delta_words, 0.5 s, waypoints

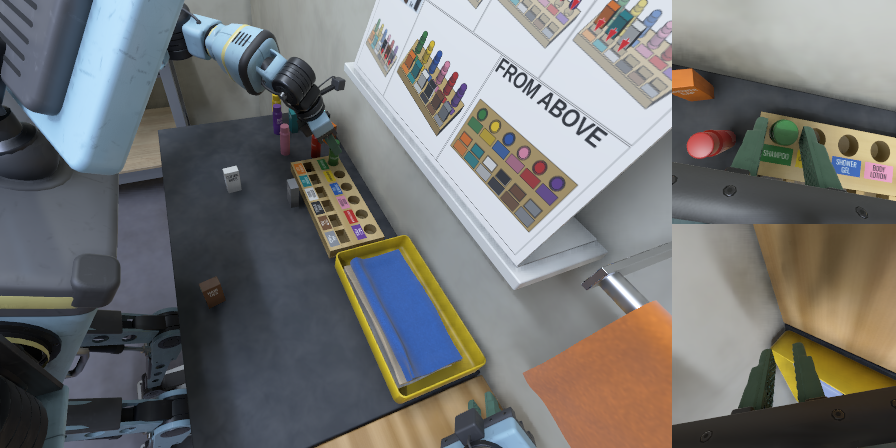R 281 574 128, 41 61 68, -66 71 -24, 20. L 42 550 723, 47 87 17, 34 0 -94, 34. Base. Camera 1440, 7 77 64, 100 -9 0

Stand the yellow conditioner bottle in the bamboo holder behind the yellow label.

L left 1 up 13 near 1 B500500500
